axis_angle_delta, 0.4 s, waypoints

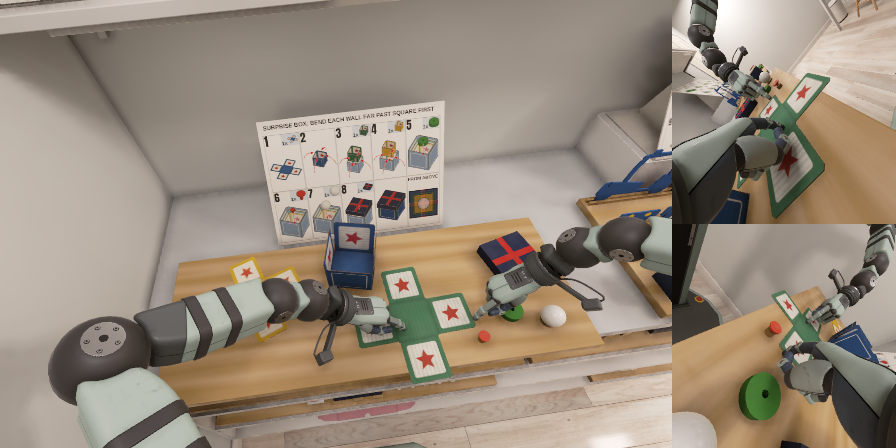R 423 -202 29, 0 -1 -100, -6 100 -1, 0, tips 28 65 80, 24 89 103, 4 34 54, -8 31 50. L 416 53 20, 1 -14 -99, -5 99 -14, 0, tips 28 -66 79, 24 -93 101, 5 -34 54, -9 -31 49. Base. Camera 165 133 715, 61 -4 -79, -12 -99 -5

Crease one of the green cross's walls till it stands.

right position: 0.0 0.2 0.2; rotation: 0.58 -0.02 -0.82 0.3; index: 0.0 0.4 -0.1; ring: 0.0 0.0 0.0
left position: 0.0 0.1 -0.6; rotation: 0.98 0.21 -0.01 0.9; thumb: 0.0 0.0 0.0; index: 0.0 0.2 0.1; middle: 0.0 0.1 0.0; ring: 0.0 -0.1 0.0
base: 0.0 0.0 0.0
